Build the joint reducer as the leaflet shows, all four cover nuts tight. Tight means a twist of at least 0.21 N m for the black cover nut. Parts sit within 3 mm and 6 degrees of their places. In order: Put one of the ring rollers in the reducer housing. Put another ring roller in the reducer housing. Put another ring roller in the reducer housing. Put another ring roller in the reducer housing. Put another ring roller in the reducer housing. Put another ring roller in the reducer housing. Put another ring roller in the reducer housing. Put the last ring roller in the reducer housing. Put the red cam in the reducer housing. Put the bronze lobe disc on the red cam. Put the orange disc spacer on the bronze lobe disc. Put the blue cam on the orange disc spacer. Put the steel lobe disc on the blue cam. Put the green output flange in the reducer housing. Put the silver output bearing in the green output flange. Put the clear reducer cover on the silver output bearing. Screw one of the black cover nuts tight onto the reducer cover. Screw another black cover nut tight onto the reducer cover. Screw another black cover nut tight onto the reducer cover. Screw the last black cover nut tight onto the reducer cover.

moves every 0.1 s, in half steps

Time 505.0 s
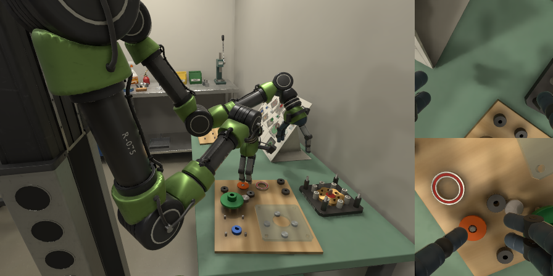C524 R532609413501600499461499408035t500476643i512527646m488527646e471580335 L582596450509600502553497415112t500565645i512435647m488437647e487569444

R481524539t500490502i500506501m500506501 L429486655505472488500
L429488655505470488500
L428490653507468487500
L428490653507466487500
L428492653507464489500
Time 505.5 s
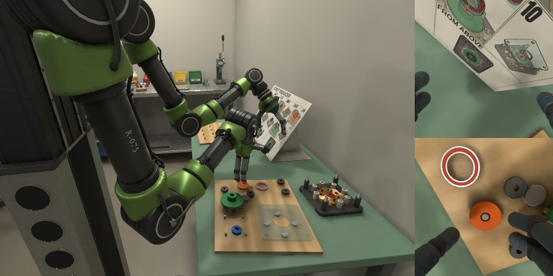C524 R530613418501600500465500406050t500466645i512533647m488533647e471579337 L567594483518598508570493429111t500565645i512436647m488437647e475573451

L431490655505462490500
L430492653505460492500
L430494653504458494500
L430496653502456496500
L430500653498456498500
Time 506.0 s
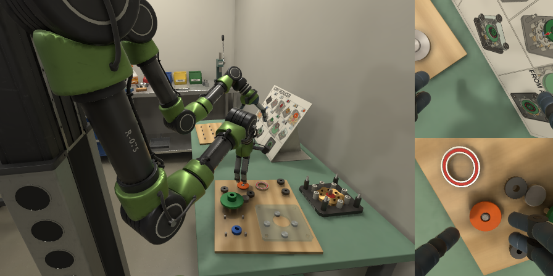C524 R530613418501600500465500406050t500466645i512533647m488533647e471579337 L553593516520597516587490452111t500565645i512436647m488437647e470573459

L433508655496454500500
R498500498 L432518653492452503500
L432526653488450507500
L432534653485448509500
L434538651481446511500
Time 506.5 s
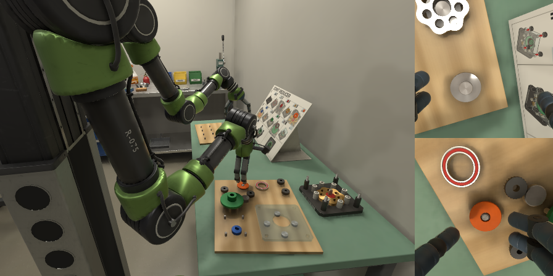C524 R530613418501600500465500406050t500466645i512533647m488533647e471579337 L539597549512598514598490486111t500565645i512436647m488437647e470567474

L436544649479446512500
L441554636479450512500
L450564616481456511500
L467562574487470509500
L482550535
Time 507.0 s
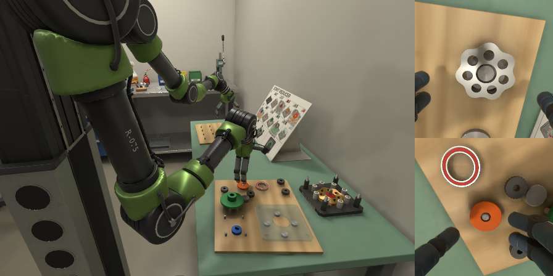C524 R530613418501600500465500406050t500466645i512533647m488533647e471579336 L528610576501600500598499520111t500565645i512436647m488437647e472552494

L493530509
hold
hold
hold
L500498498
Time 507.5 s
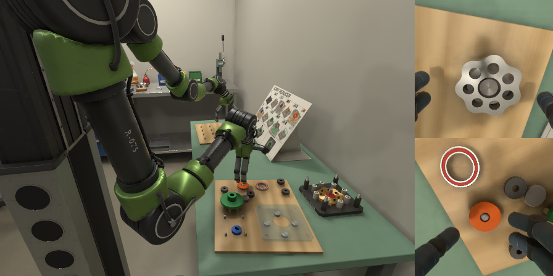C524 R530613418501600500465500406050t500466645i512533647m488533647e471579336 L527614578500600500597500523111t500565645i512436647m488437647e473551496

hold
hold
hold
L500496494
R498496496 L502496494
hold
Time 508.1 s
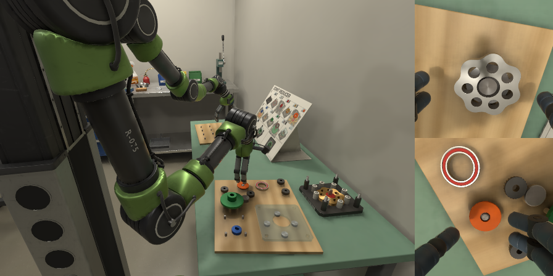C524 R530613418501600500465500406050t500466645i512533647m488533647e471579336 L527614577500600500597500522111t500565645i512436647m488437647e473551495

hold
hold
R498520498500500502500 Lt500496500i500502500m500503500
R498540496 Lt500494500i500504500m500505500
R498550496 Lt500494500i500504500m500505500
R498546498502500500500 Lt500495500i500504500m500505500
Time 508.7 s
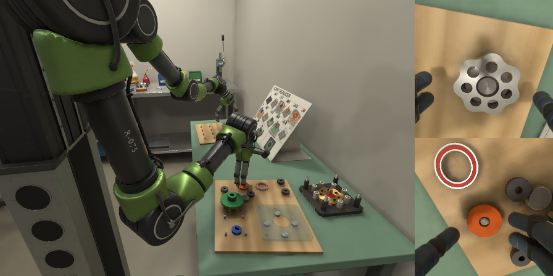C524 R530618418500600500465499406050t500466645i512533647m488533647e471580336 L527614577500600500597500523103t500560645i512440647m488441647e473551495

R498534498 Li500504500m500504500
R498520498 Li500504500
R498510498 Lt500495500i500502500m500503500
Lt500499500i500502500m500501500
hold
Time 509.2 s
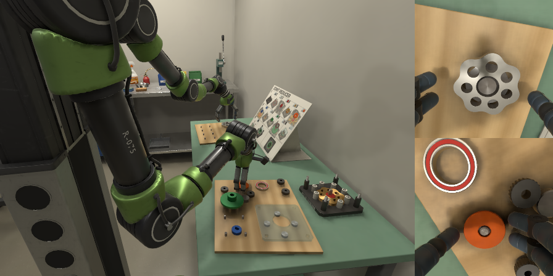C524 R530623418500600500465500406050t500466645i512533647m488533647e470580335 L527614577500600500597500523093t500555645i512444647m488445647e473551495

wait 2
R500500498
hold
R502502496
R500504496
hold
R498504498
R498498498
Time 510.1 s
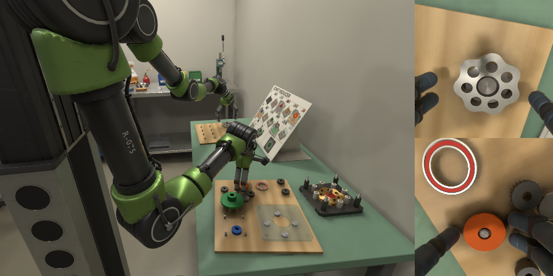C524 R530623418500600500465500406050t500466645i512533646m488533646e470580335 L527614577500600500597500523094t500556645i512445647m488445647e473551495

hold
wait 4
Rt500505500i500495500m500495500
hold
Rt500505500i500495500m500495500
Rt500505500i500495500m500495500
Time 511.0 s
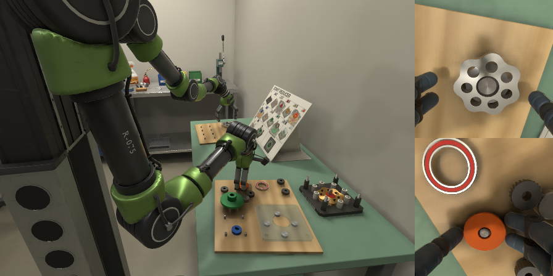C524 R530623418500600500465500406041t500470645i512529647m488529647e470580335 L527614577500600500597500523094t500556645i512445647m488445647e473551495

Rt500505500i500495500m500495500
Rt500501500i500499500m500495500
R500500498t500503499i500498499m500498499
R500502498t500506498i500496499m500497499
hold
R498502498m500496499
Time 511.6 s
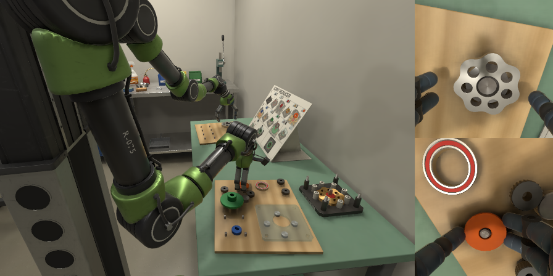C524 R530623418500600500465500406037t500473645i512527646m488527646e470580335 L527614577500600500597500523094t500556645i512445647m488445647e473551495

Ri500495499
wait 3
R498488498
R500478496
R506464496500498500500
R516456493
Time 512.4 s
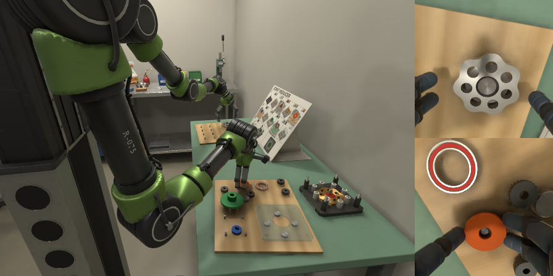C524 R530620418500600500465500406037t500473645i512527646m488527646e470580335 L527614577500600500597500523094t500556645i512445647m488445647e473551495

R541452489500494500500
R573452481500490500500
R608454472500486500500
R634456467500482500500
R650462463500480498500
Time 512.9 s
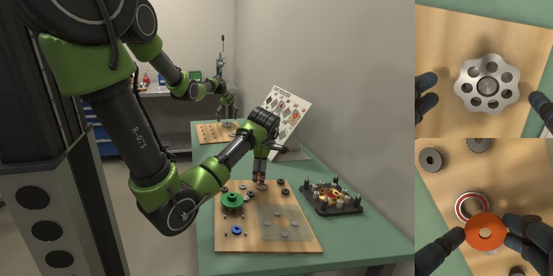C524 R547611414500600500472500404037t500473645i512527646m488527646e480577341 L527614577500600500597500523094t500556645i512445647m488445647e473551495

R656466461500480498500
R658474461500480498500
R658482461500480500500
R656490461500480500500
R648496462500480498500
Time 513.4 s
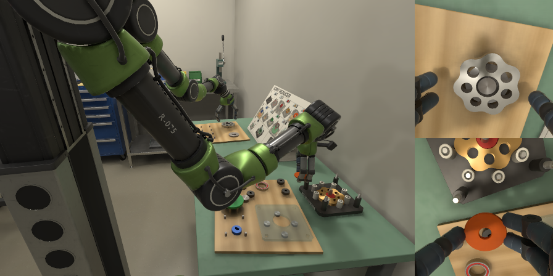C524 R580606407499600500487500401037t500473645i512527646m488527646e504567348 L527614577500600500597500523094t500556645i512445647m488445647e473551495

R626512467500484498500
R598530473500488498500
R561542482500492498500
R531542490
R512532493
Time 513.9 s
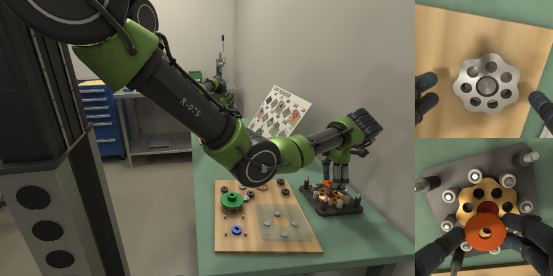C524 R600613402500600499496499400037t500473645i512527646m488527646e520556350 L528614577500600500597500522094t500556645i512445647m488445647e473551495

R502518498
hold
R498502498
hold
hold
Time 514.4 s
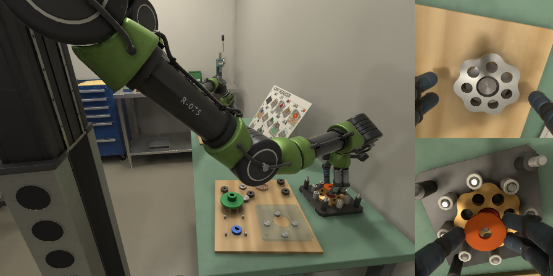C524 R601615402500600499496499400037t500473645i512527646m488527646e520556350 L527614577500600500597500523094t500556645i512445647m488445647e473551495

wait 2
R498498498502500500500
R500498496
R502500494504500502500
hold
R500502496
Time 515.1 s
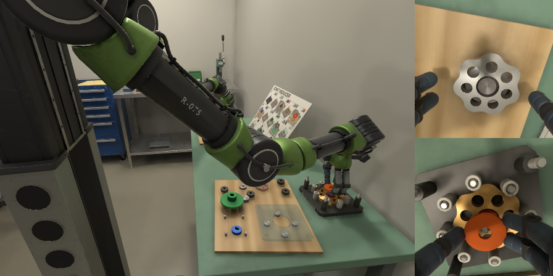C524 R601615401500600501496501400037t500473645i512527646m488527646e520555349 L527614577500600500597500523094t500556645i512445647m488445647e473551495

R498504498
R498504498
R498504498
R498506498
R498508498
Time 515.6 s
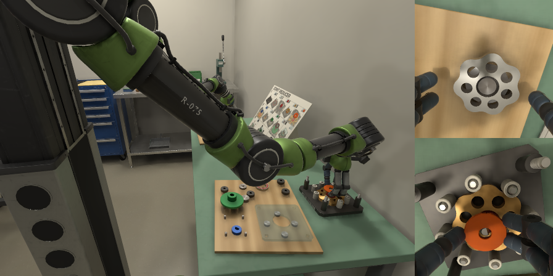C524 R601617401500600501496501400037t500473645i512527646m488527646e521555349 L527614577500600500597500523094t500556645i512445647m488445647e473551495

R498510498
R498512498
R498510498
hold
R498502496
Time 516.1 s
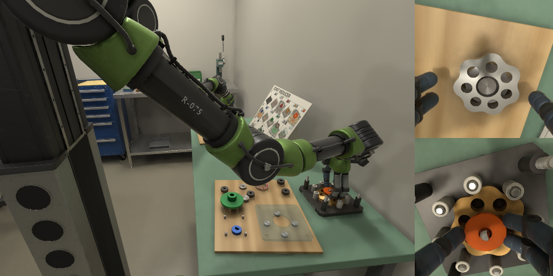C524 R601619401500600501496501400037t500473645i512527646m488527646e521555349 L527614577500600500597500523094t500556645i512445647m488445647e473551495

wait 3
R498498498t500504499i500497499
Rt500501500i500499500m500499500
Rt500499500i500501500m500501500
R498496498t500498500i500502500m500502500
Rt500497500i500504500m500504500
Rt500496500i500505500m500505500
Rt500496500
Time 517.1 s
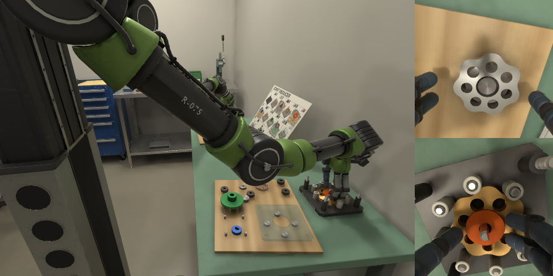C524 R601619401500600501496501400044t500469645i512531647m488531647e521555349 L527614577500600500597500523094t500556645i512445647m488445647e473551495

Rt500497500
Rt500497500
Ri500502500
R498494498
R498486498t500497500i500503500
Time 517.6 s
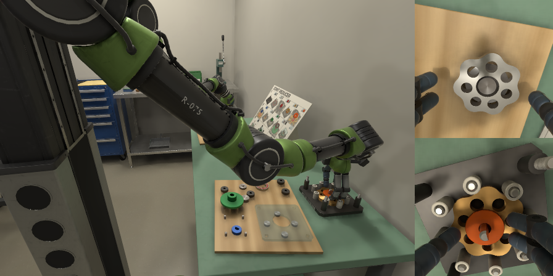C524 R601619401500600501496501400048t500467645i512532646m488533647e521555349 L527614577500600500597500522094t500556645i512445647m488445647e473551495

R498478498
R498470498t500497501i500501500
R498466498t500498501
Rt500501500i500499500
R498486496
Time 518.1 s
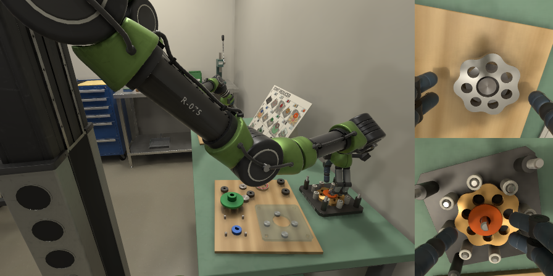C524 R601614401500600501496501400052t500464646i512534646m488533647e521555349 L527614577500600500597500523094t500556645i512445647m488445647e473551495

hold
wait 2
Rm500501500
Rt500494502i500506502m500506502
Rt500482503i500518503m500519503
R498498498t500472503i500532502m500532502
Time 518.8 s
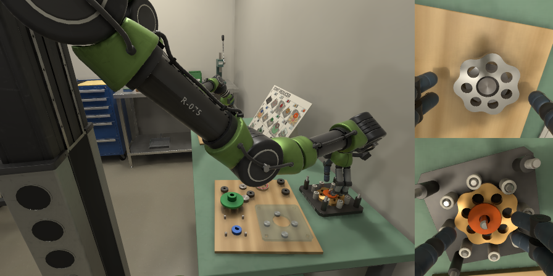C524 R601613401500600501496501400064t500459647i512540648m488540649e521555349 L527614577500600500597500523094t500556645i512445647m488445647e473551495

Rt500468499i500532499m500532499
Rm500522497
Rt500486497i500512497m500512497
Rt500494498i500505498m500505498
hold
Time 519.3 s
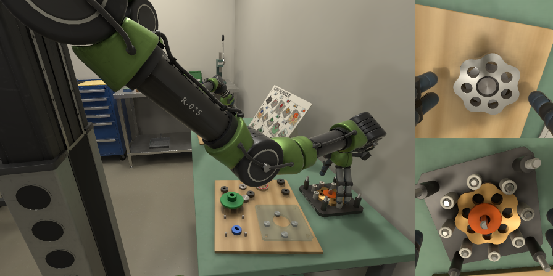C524 R601613401500600501496501400126t500425646i512573647m488573647e521555349 L527614577500600500597500523094t500556645i512445647m488445647e473551495

R498496498t500504500i500497500m500497500
R498482498t500512500i500488500m500488500
R492468495i500488500
R463458483500498500500t500510499i500490499m500490499
R426456467t500510499i500490499m500490499
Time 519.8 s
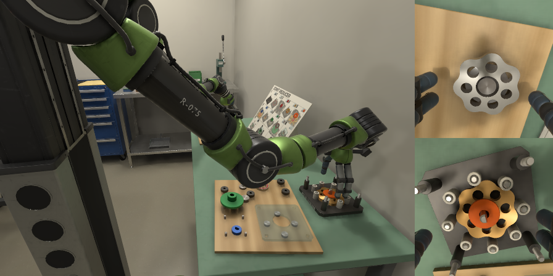C524 R600609401500600501496501400106t500437646i512560647m488561647e519557348 L528614577500600500597500523094t500556645i512445647m488445647e473551495

R390468452498498500500t500511500i500489500m500489500
R370482443t500512500i500488500m500488500
R359494440t500512498i500487497m500488497
R357500438500498502500t500512494i500488492m500488493
R357502438t500513488i500487486m500487487
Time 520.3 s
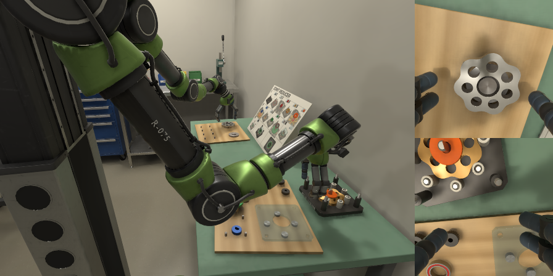C524 R575605390501600501497501400069t500456643i512541643m488542644e497573339 L527614577500600500597500523094t500556645i512445647m488445647e473551495

R357504438498496502500t500513486i500488487m500488487
R357506438t500511490i500489492m500489491
R355506438t500507496i500499499m500497498
R355506438t500501499i500499499m500499499
R355508438500498502500t500504499i500496499m500496499
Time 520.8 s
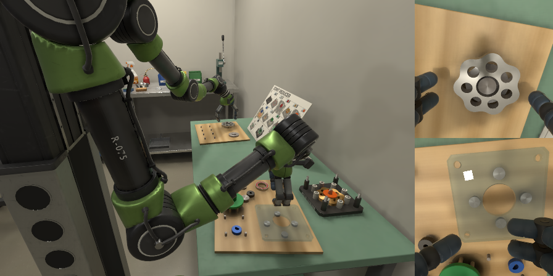C524 R545606378501600500499500400042t500470630i512530632m488530632e469580328 L527614577500600500597500522094t500556645i512445647m488445647e473551495

R357512438t500503498i500497498m500497498
R365516439498496502500t500505498i500496499m500496499
R394522453t500501500i500499500m500499500
R430526469t500502500i500498500m500498500
R465520484t500500501i500499500m500499500
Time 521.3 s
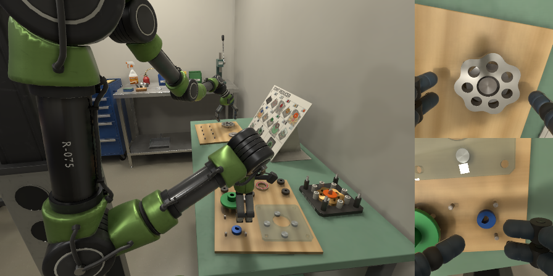C524 R520610367500600500501500400034t500474629i512526630m488526630e444579317 L527614577500600500597500523094t500556645i512445647m488445647e473551495

R485512493t500503499i500498500m500498500
R496504496t500499500i500500501m500500501
hold
hold
hold
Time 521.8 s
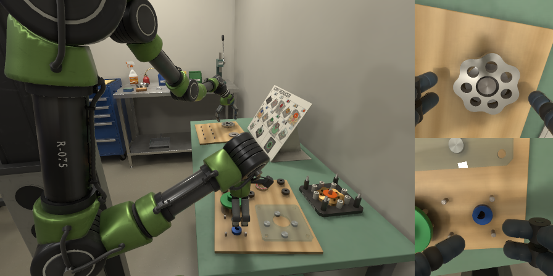C524 R518612366500600499501499400034t500474629i512525631m488525631e442578316 L527614577500600500597500522094t500556645i512445647m488445647e473551495

R496514500502498498500
R496530502502496498500
R496548502
R498556500502498500500
R498558498
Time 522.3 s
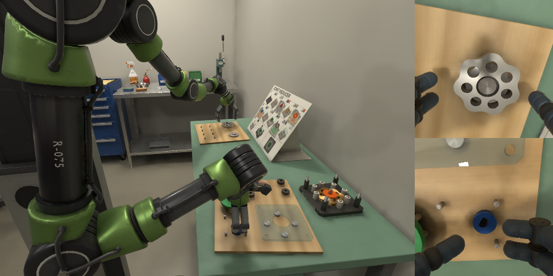C524 R518619367500600500502500400034t500474629i512525631m488525631e440578315 L527614577500600500597500523094t500556645i512445647m488445647e473551495

R498552498
R498538498
R498524498
hold
hold
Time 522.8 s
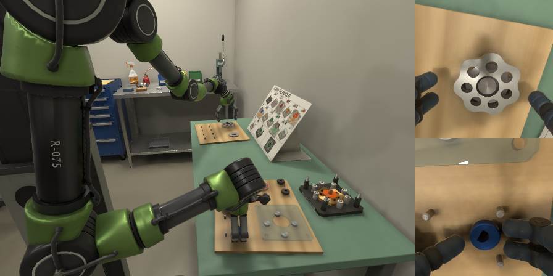C524 R518626367500600501502501400034t500474629i512525631m488525631e439578315 L527614577500600500597500523094t500556645i512445647m488445647e473551495

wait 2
R500500498
R502502496
R502504496
R502504496
R500504498
R500504498
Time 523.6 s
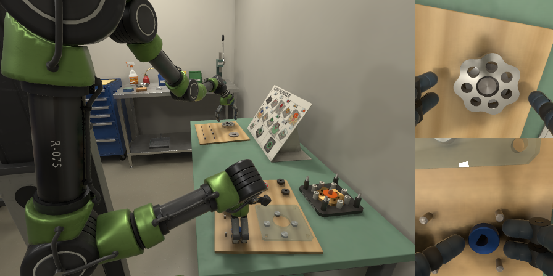C524 R518627367500600501502501400034t500474629i512525631m488525631e439578315 L527614577500600500597500523094t500556645i512445647m488445647e473551495

R498506498
R498506498
R498500498t500500501
Rm500500499
Ri500500499
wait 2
Rm500500501
Rt500501501
R498500498498500500500t500505500i500496500m500495500
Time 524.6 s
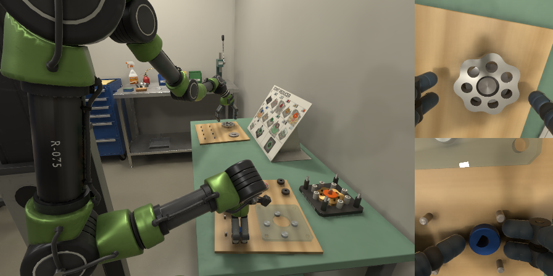C524 R519627367500600501502501400033t500474629i512525630m488525631e439578315 L527614577500600500597500523094t500556645i512445647m488445647e473551495

Rm500495500
Rt500505500i500496501m500495500
Rt500505500i500496501m500495500
Rt500505500i500495500m500495500
Rt500499500i500495500m500500499
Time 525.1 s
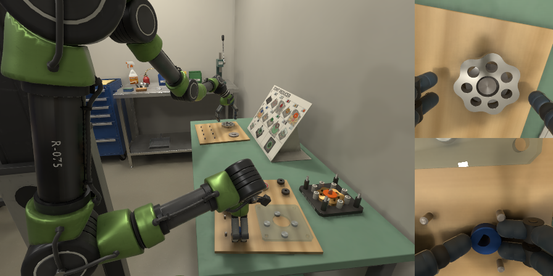C524 R518627367500600500502500400022t500480630i512520631m488520631e440578315 L527614577500600500597500523094t500556645i512445647m488445647e473551495

Rt500501499i500499499m500499499
Rt500504498i500498498m500497498
hold
Rt500503499i500499499
hold
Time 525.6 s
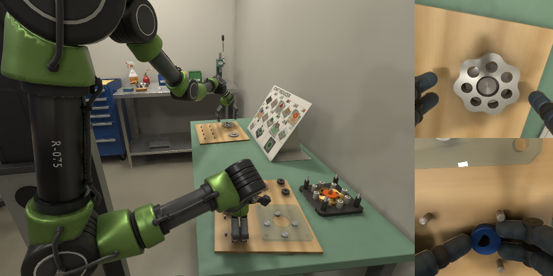C524 R518627367500600500502500400022t500481629i512519630m488520631e440578315 L527614577500600500597500523094t500556645i512445647m488445647e473551495

hold
R498496498
R500490498
R500476498500498500500
R502462498500494500500t500503499
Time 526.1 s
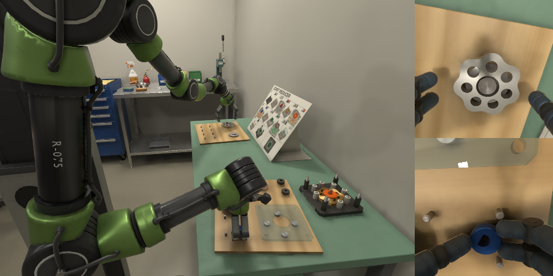C524 R519625367500600500503500400022t500481629i512519630m488520631e440578315 L527614577500600500597500523094t500556645i512445647m488445647e473551495

R512458503500480498500
R527460510502462496500m500497499
R545468517505438490500
R558472522507422479500
R564474524511414463500t500504498i500498499
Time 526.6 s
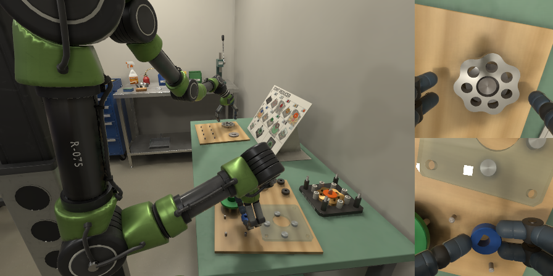C524 R527618370508600504539500408022t500481629i512519630m488520631e449580319 L527614577500600500597500523094t500556645i512445647m488445647e473551495

R562474524515412451500
R558474522514414441500
R558474524510416435500
R562476524499416434500
R566478525489416433500
